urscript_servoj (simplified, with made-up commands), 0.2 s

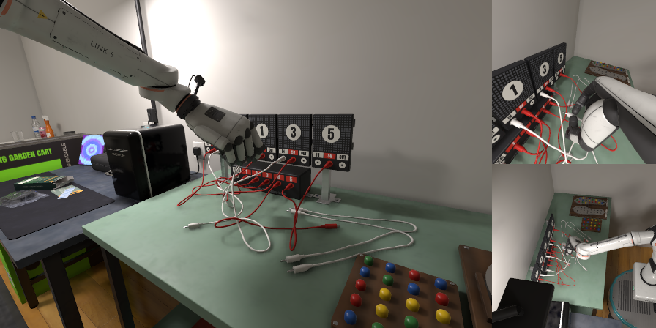R joints -12 14 97 -70 69 111, 720 -28 923, 46 3 -89, 9 -100 1, 0, tips 25 53 155, 26 79 157, 9 64 89, -14 61 80, -32 60 72. Torso joints 328. Base. Camera 224 -402 1097, 77 58 -28, 59 -81 -6
servoj([-0.2098, 0.2483, 1.6893, -1.2138, 1.2064, 1.9316])
rq_move(255)
set_thumb([0.025, 0.053, 0.155])
set_index([0.026, 0.079, 0.157])
set_middle([0.009, 0.064, 0.089])
set_ring([-0.014, 0.061, 0.080])
set_little([-0.032, 0.060, 0.072])
set_torso([0.328])
set_base([0.000, 0.000, 0.0000])

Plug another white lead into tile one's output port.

servoj([-0.1983, 0.3901, 1.4984, -1.1799, 1.3101, 1.8993])
set_thumb([0.026, 0.061, 0.151])
set_index([0.027, 0.071, 0.153])
set_little([-0.031, 0.059, 0.073])
set_base([0.000, 0.000, 0.0001])
